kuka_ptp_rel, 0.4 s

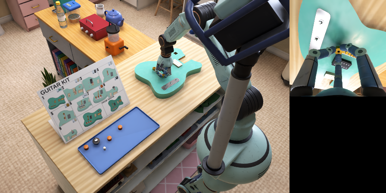R joints 13 43 97 1 36 -7, 517 -117 72, 1 0 -100, 99 -12 1, 14, tips 0 -14 146, 17 5 146, -10 8 145. Torso joints 321. Base. Camera -225 743 1105, 49 -46 -74, -68 -73 1

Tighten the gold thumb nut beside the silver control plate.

PTP_REL {A1 0.04, A2 -0.02, A3 -0.13, A4 -0.02, A5 0.19, A6 2.19}
GRIP(14.2)
SET_index({index_x -0.4, index_y 1.2, index_z -0.1})
SET_middle({middle_x -1.2, middle_y -0.5, middle_z 0.7})
